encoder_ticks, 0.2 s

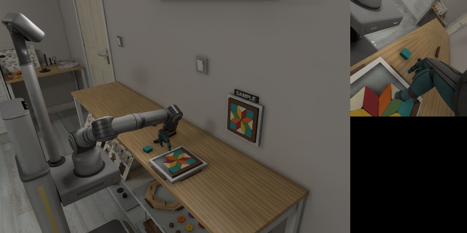R joints 87 58 83 95 -31 82 -92, 402 -163 64, 0 -18 -98, -2 98 -18, 38, tips 13 4 105, 13 74 105, 5 36 62. Torso joints 440. Base. Camera -152 -1101 764, 50 75 -44, 82 -57 -5
3036,2708,2989,3124,1690,2978,1005,38,13,4,105,13,74,105,5,36,62,440,0,0,2048

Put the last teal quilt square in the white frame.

3072,2714,3032,3222,1742,2949,1020,38,13,4,105,13,74,105,5,36,62,440,0,0,2048
